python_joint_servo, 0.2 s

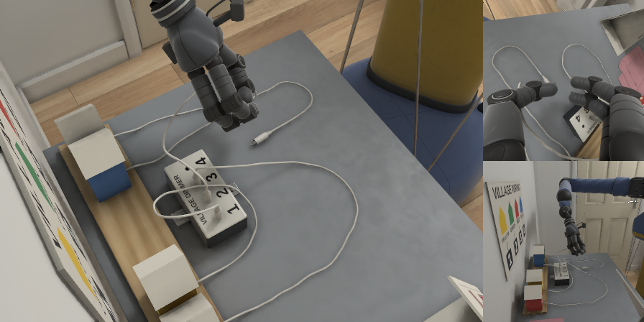R joints 95 67 -103 124 -45 14 122, 645 -189 92, 9 65 -75, 85 34 40, 19, tips 0 -22 159, 15 20 160, -15 20 160. Torso joints 605. Camera 1107 56 813, -45 -25 -86, -47 88 -1
arm.servo_j([1.665, 1.165, -1.790, 2.156, -0.783, 0.251, 2.121])
arm.gripper.move(0.019)
arm.move_thumb(0.000, -0.022, 0.159)
arm.move_index(0.015, 0.020, 0.160)
arm.move_middle(-0.015, 0.020, 0.160)
torso.move(0.605)

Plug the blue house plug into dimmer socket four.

arm.servo_j([1.719, 1.090, -1.820, 2.149, -0.897, 0.251, 2.049])
torso.move(0.610)
